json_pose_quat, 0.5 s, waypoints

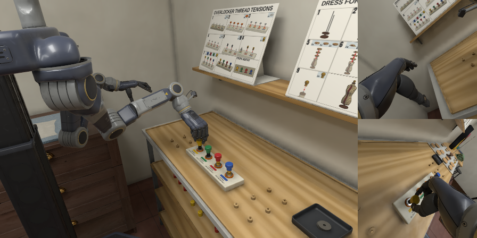R 521 -39 85, 1 1 -100, 39 -92 -1, 12, tips 14 28 124, 16 65 125, 7 45 62, -10 43 55, -22 41 51. L 398 352 201, 50 0 -87, -87 0 -50, 96, tips 15 12 123, 21 -106 124, 4 -106 125, -13 -107 122, -28 -104 102. Base. Camera 94 -819 589, 36 84 -41, 90 -43 -8
{"right": {"position": [0.521, -0.039, 0.085], "rotation": [0.005, -0.980, -0.196, -0.005], "gripper": 0.012, "thumb": [0.014, 0.028, 0.124], "index": [0.016, 0.065, 0.125], "middle": [0.007, 0.045, 0.062], "ring": [-0.010, 0.043, 0.055], "little": [-0.022, 0.041, 0.051]}, "left": {"position": [0.398, 0.352, 0.201], "rotation": [0.181, -0.682, 0.684, -0.184], "gripper": 0.096, "thumb": [0.015, 0.012, 0.123], "index": [0.021, -0.106, 0.124], "middle": [0.004, -0.106, 0.125], "ring": [-0.013, -0.107, 0.122], "little": [-0.028, -0.104, 0.102]}, "base": [0.000, 0.000, 0.000]}

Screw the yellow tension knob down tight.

{"right": {"position": [0.522, -0.038, 0.085], "rotation": [0.000, -0.963, 0.271, -0.001], "gripper": 0.000, "thumb": [0.019, 0.044, 0.119], "index": [0.018, 0.047, 0.120], "middle": [0.007, 0.045, 0.063], "ring": [-0.010, 0.043, 0.056]}, "left": {"position": [0.399, 0.352, 0.201]}}
